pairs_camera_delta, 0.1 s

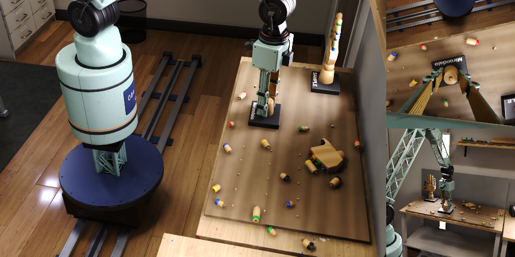R 241 -79 1433, 2 78 63, 53 -54 65, 50. Base. Camera 917, 0 -77 -64

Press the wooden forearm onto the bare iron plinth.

position x=+0 y=+1 z=+1 rotation rx=+0.5 ry=+0.0 rz=+0.0 grip=+15 | base forward=+0 left=+0 turn_left=+0.0
